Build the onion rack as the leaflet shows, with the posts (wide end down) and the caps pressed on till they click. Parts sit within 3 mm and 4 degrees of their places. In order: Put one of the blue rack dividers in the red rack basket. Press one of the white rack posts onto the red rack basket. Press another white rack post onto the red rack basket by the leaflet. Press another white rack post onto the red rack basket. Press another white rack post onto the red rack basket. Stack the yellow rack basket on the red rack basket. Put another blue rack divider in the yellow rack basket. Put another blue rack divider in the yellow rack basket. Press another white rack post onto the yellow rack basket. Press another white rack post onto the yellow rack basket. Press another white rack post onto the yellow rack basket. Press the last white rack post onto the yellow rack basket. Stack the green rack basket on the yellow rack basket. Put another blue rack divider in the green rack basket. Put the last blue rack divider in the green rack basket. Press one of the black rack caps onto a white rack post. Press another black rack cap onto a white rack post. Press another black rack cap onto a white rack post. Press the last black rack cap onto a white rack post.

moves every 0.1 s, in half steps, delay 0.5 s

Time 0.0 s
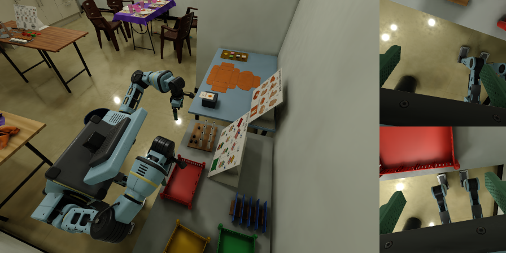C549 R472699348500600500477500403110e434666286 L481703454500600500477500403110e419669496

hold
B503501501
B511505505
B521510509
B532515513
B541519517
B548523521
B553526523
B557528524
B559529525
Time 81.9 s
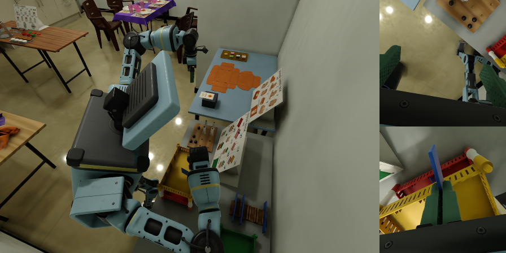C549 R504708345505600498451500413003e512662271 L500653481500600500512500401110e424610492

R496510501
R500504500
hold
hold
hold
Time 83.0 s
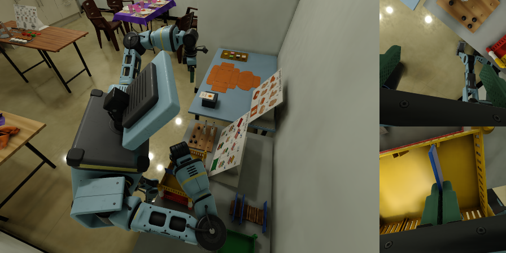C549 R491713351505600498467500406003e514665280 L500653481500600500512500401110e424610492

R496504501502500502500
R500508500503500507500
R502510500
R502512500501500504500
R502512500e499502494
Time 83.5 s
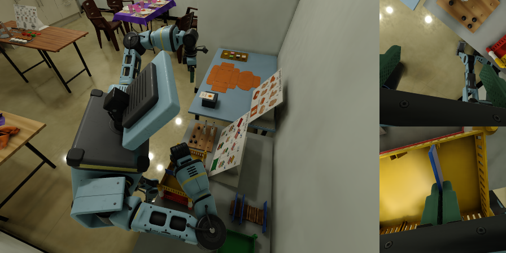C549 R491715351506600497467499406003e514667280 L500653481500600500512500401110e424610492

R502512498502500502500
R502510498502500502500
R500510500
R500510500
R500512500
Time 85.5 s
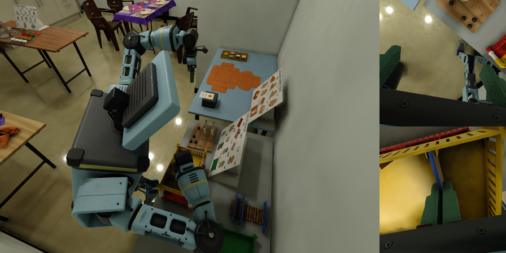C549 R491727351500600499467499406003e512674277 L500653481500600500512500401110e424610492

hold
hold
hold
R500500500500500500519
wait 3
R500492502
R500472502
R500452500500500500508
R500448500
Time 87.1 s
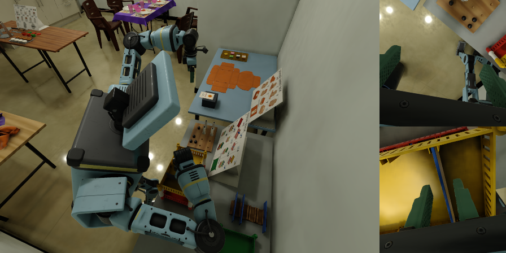C549 R491719351500600499467500406030e513669278 L500653481500600500512500401110e424610492

hold
B502503500
B504508500
B507514500
B509519500
B511523500
B513527500
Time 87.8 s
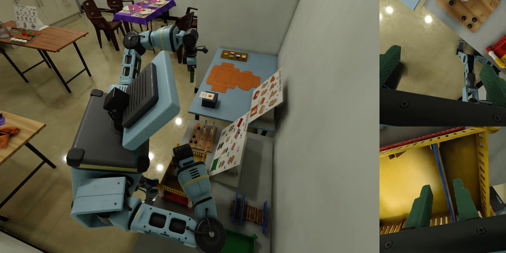C549 R491715351500600499467499406030e514668278 L500653481500600500512500401110e424610492

B515530501
B516532501
B517534500
B518536500
B518537500
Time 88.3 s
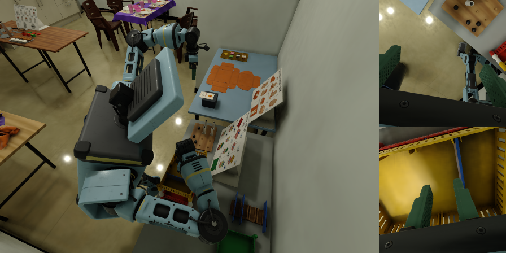C549 R495715361500600499467500406030e517668290 L503653491500600500512500401110e428610503

B518537500
B517536500
B517534501
B516532501
B514529500
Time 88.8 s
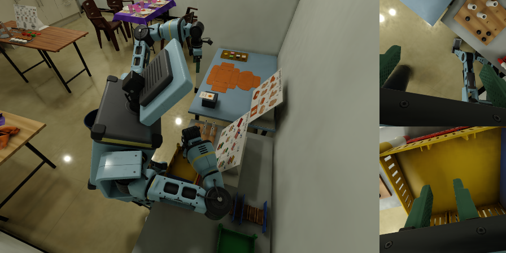C549 R501715380500600499467499406030e524668310 L510653510500600500512500401110e435610523

B512525500
B510521500
B508516500
B506512500
B504507500
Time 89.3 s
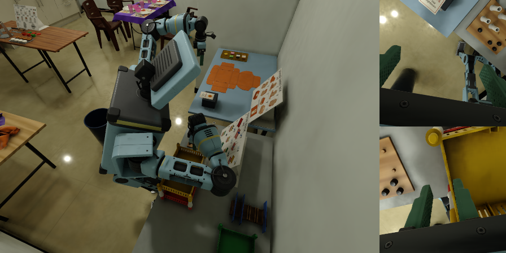C549 R508716401500600499467499405030e531668329 L517653531500600500513500401110e441610543

hold
hold
hold
hold
hold
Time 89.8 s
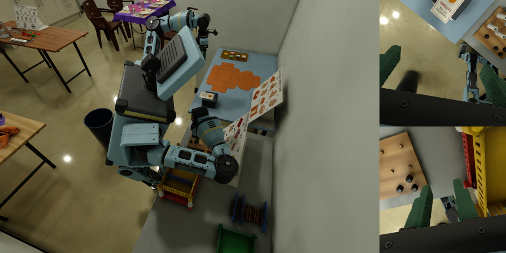C549 R512716411500600499467499405030e534668338 L520653541500600500513500401110e444610551

R508476485500510500500
R519452467502520500500
R533454440502528498500
R543470418502532498500
R549482406500534498500
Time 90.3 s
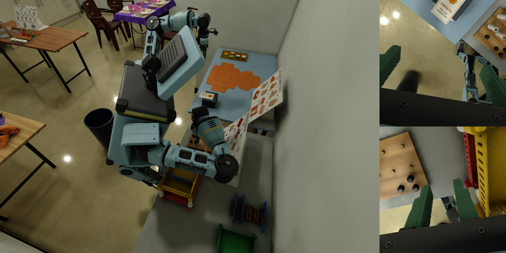C549 R512715410500600499467499406030e534668338 L520653541500600500513500401110e444610551

R551490405500534500500
R551496407500532500500
R553500405502534498500e430492416
R555506407500534498500
R558510410500532498500
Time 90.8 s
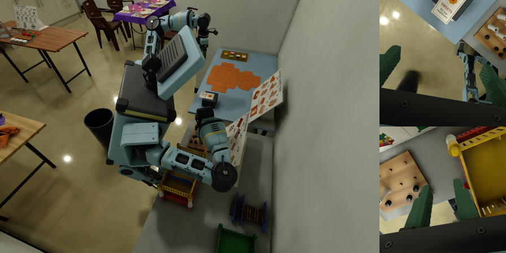C549 R520706396501600501447502415030e526662317 L520653541500600500513500401110e444610551

R564516415500532498500
R567522417501534496500
R570530424501534496500
R573536430500534498500
R576542439498532498500
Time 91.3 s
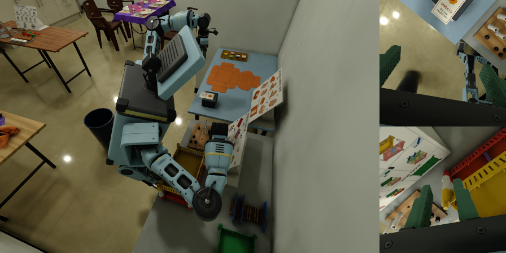C549 R534706371502600502423503436030e509662296 L520653541500600500513500401110e444610551

R581548446499534496500
R582552452501534496500e520510515
R582554456501534496500
R583556458499532496500
R583558460498532498500
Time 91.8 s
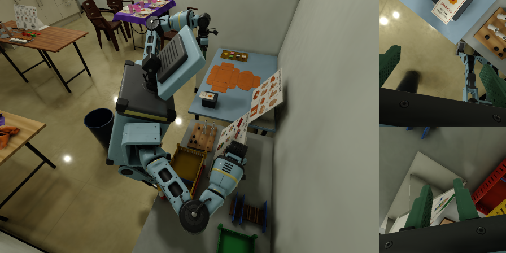C549 R554714350504600502407505463030e502665291 L520653541500600500513500401110e444610551

R583556462501534496500
R585556462501534496500
R583558462499532496500
R578560466499532496500
R561556475499528496500
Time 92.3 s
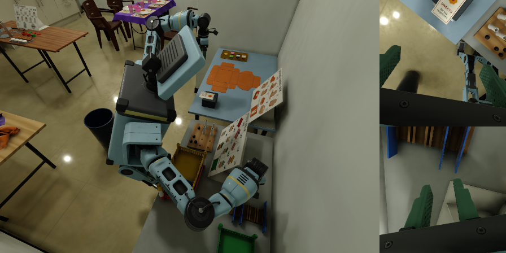C549 R576728338507600500400507494030e509669297 L520653541500600500513500401110e444610551

R541548484498520498500
R521532493498510498500
R510522502
hold
hold
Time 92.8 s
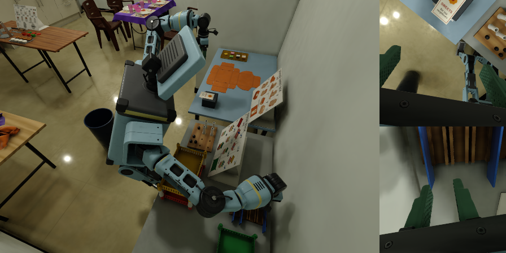C549 R598744327508600498404509525030e520677312 L520653541500600500513500401110e444610551

hold
R500500500
R500504500
R498516500
R498530500502500500500
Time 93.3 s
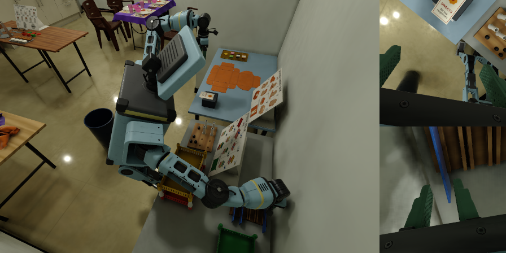C549 R602750326509600497405510531030e523679316 L520653541500600500513500401110e444610551

R498542500
R498544500
R500532500
R500518500
R500508500
hold
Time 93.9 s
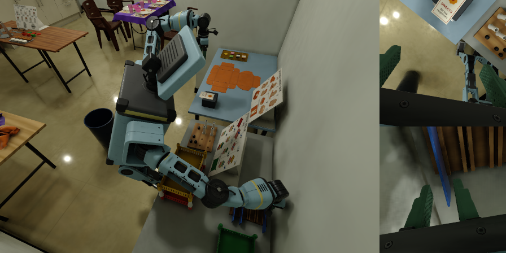C549 R602755326509600497405510531030e523682318 L520653541500600500513500401110e444610551

hold
R500500502500500500470
hold
R500500500
hold
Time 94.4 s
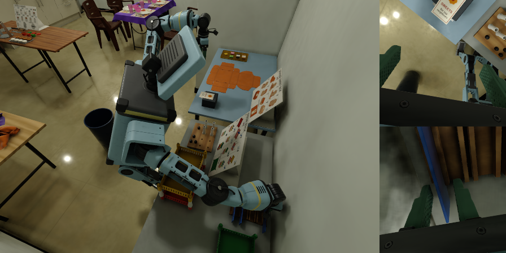C549 R602761326509600498405510531030e523684320 L520653541500600500513500401110e444610551

hold
hold
hold
hold
R498476500500496500500
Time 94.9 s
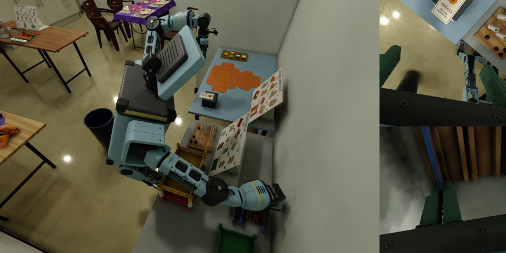C549 R602761326509600498405510531003e523684320 L520653541500600500513500401110e444610551

R496450501500490500500
R482440501500480500500
R465446503500470502500
R457452503499466504500
R450456507499464504500
R446460506499464504500
R444460506499464504500
R444462506499464504500
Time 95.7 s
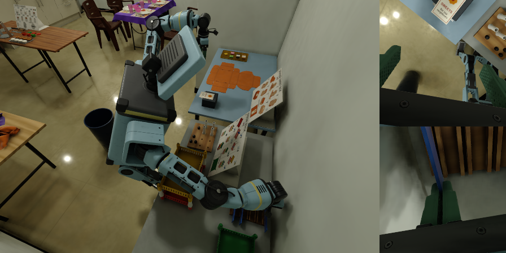C549 R599751326510600498403510520003e519679311 L520653541500600500513500401110e444610551

R444464506499466504500
R444464508500466502500
R444464506498466502500
R444464506497466504500e466474472
R444464506497464504500
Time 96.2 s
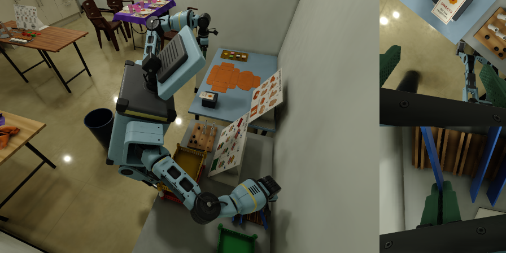C549 R585740327508600500401508487003e509673298 L520653541500600500513500401110e444610551

R444464506498464502500
R446464506498466502500
R446462506498466502500
R444464506497466504500
R444464506498466502500
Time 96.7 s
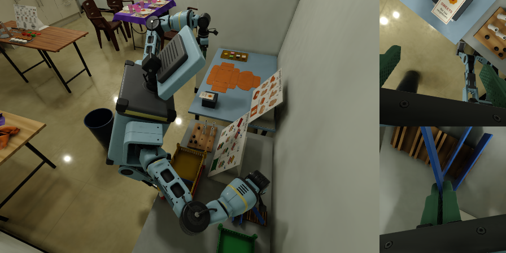C549 R570730329506600500410505456003e499667289 L520652541500600500513500401110e444610551

R446462506498466502500
R444462506498464502500
R444464506498466502500
R446464506498466502500
R446464506498466502500
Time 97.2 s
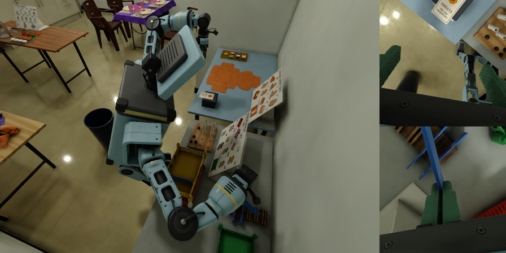C549 R554720330505600499430503429003e490663283 L520653541500600500513500401110e444610551

R453468505498474500500
R461474504500482500500
R477486503
hold
R500500500
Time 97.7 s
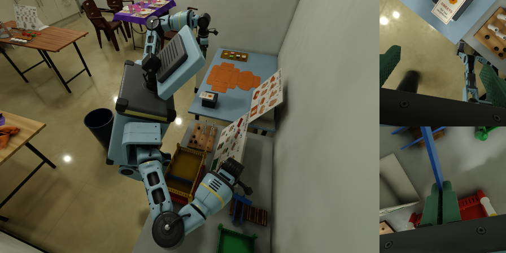C549 R539710331505600498457500410003e480659279 L520653541500600500513500401110e444610551

hold
hold
B498502500
B495507500
B492512500
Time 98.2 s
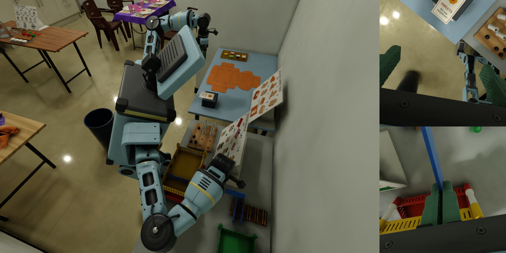C549 R532706332505600498467500406003e476658278 L520653541500600500513500401110e444610551

B489517500
B487521500
B484525499
B482529499
B480532499
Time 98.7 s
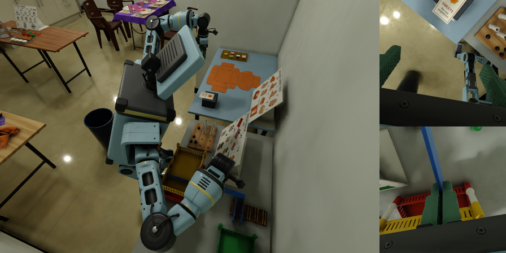C549 R530706334505600499467500406003e474658280 L518653543500600500513501401110e442610554

B478534500
B477535500
B477537500
B477537499
B477536499
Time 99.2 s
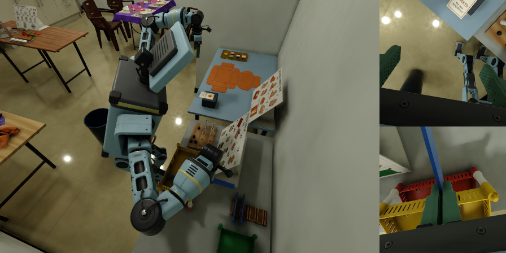C549 R519706347505600498467500406003e463658293 L508653556500600500512500401110e431610567

B477535499
B478534500
B480532500
B482529500
B485525499
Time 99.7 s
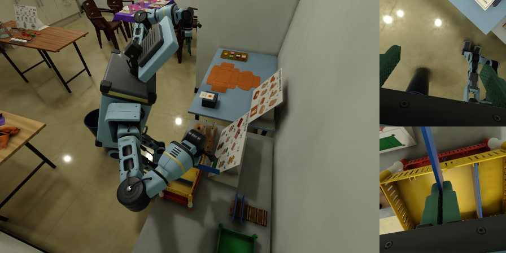C549 R504705365505600498467500406003e447658311 L493653574500600500512500401110e416610585

B487521499
B489516500
B492511500
B496507500
hold
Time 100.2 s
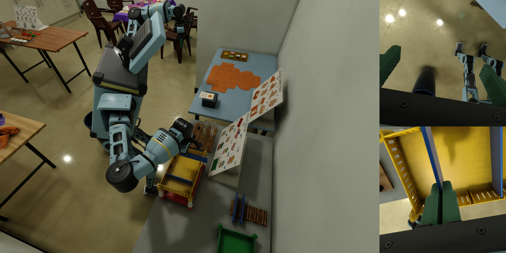C549 R491705380505600498466500406003e435658326 L480653589500600500512500401110e404610600

hold
hold
hold
hold
hold
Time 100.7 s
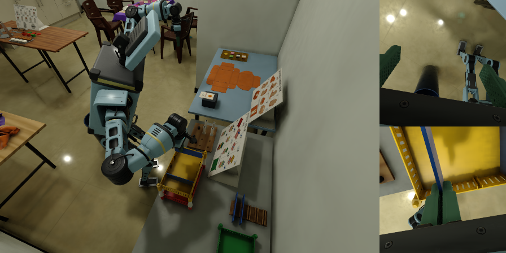C549 R487705385505600498466500406003e430658332 L476653594500600500512500401110e400610605

hold
hold
R498516498
R496530497
R496534497
